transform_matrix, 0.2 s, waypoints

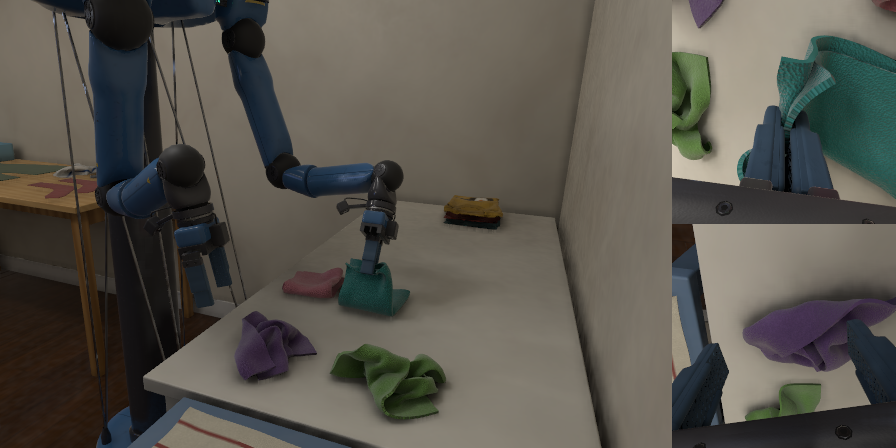R 324 -307 934, 24 0 -97, -28 96 -7, 94. L 524 -18 900, 0 -53 -85, 1 85 -53, 8. Base. Camera 798 -964 1287, -34 90 -28, 93 36 2
right matrix: -0.927 -0.284 0.245 0.324 -0.294 0.956 -0.002 -0.307 -0.233 -0.074 -0.970 0.934; gripper: 0.094
left matrix: -1.000 0.005 -0.002 0.524 0.005 0.847 -0.531 -0.018 -0.001 -0.531 -0.847 0.900; gripper: 0.008
base: 0.000 0.000 0.000

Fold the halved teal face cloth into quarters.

left matrix: -1.000 0.002 -0.006 0.525 0.006 0.772 -0.636 0.001 0.003 -0.636 -0.772 0.894; gripper: 0.006
